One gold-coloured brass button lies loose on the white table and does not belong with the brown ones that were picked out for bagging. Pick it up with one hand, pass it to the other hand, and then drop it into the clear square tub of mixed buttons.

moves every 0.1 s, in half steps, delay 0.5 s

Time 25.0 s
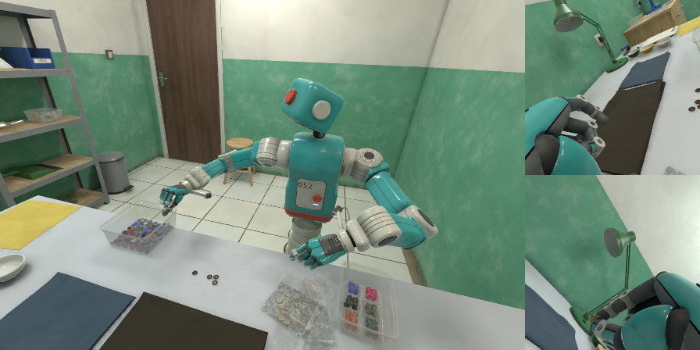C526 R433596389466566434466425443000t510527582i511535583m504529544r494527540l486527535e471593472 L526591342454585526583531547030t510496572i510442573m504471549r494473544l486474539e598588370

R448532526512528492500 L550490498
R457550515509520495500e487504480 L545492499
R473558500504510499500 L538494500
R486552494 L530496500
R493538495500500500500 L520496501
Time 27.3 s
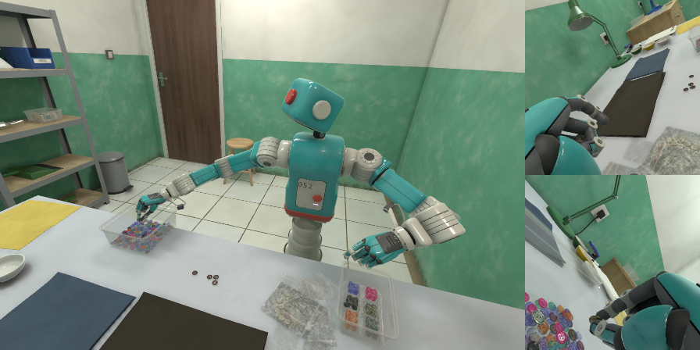C526 R410612401453581466435442452000t510526582i511536583m504529544r494527540l486527535e468595466 L548587341454585526583531547030t510496572i510442573m504471549r494473544l486474539e611585376

Ri500502500r500500503l500499503
R503488503t500496500i500504500
R505470506t500496500m500500501
R515442511t500488500i500511500l501500501
R528414518499500501500t500488500i500511500
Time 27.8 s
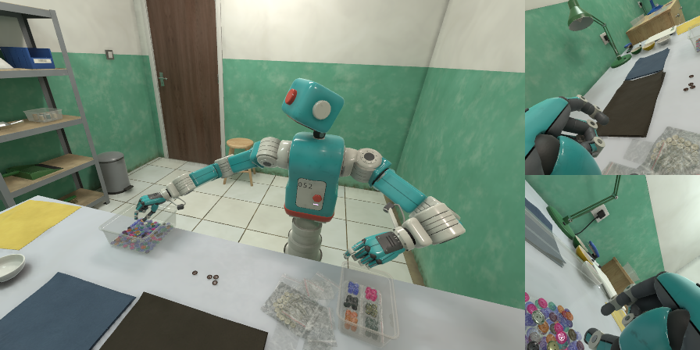C526 R410612401453581466435442452010t510517582i510544582m504529546r494527541l486526537e468595466 L549587341454585526583531547030t510496572i510442573m504471549r494473544l486474539e611585376

R538404527497500506500t500491500m500499501
R547412533495500507500i500504500
R544432533495500507500
R536454527497500506500m500500501e516494521
R522474518497500503500
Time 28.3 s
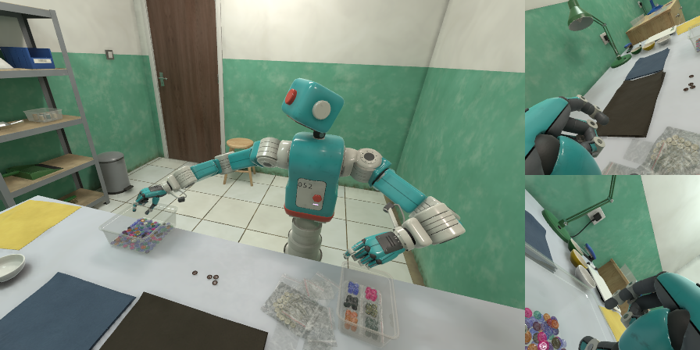C526 R412601402453581465435441452024t510508582i510554583m504530548r494527543l486526539e468591470 L548587341454585526583531547030t510496572i510442573m504471549r494473544l486474539e611585376

R510488507499500501500
hold
hold
hold
hold
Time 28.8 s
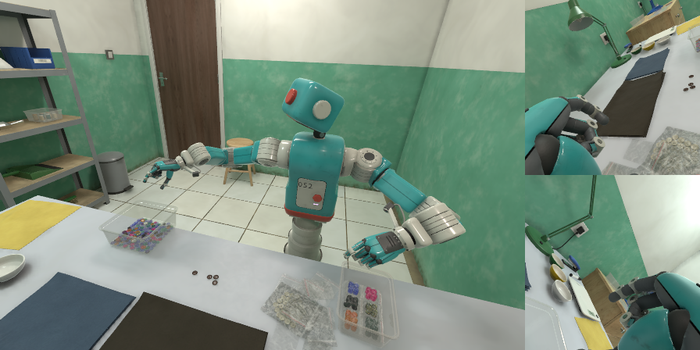C526 R422585409449577463438437454030t510503582i510558583m504529549r494527543l486526540e473590476 L549587341454585526583531547030t510496572i510442573m504471549r494473544l486474539e611585376

hold
hold
hold
hold
hold
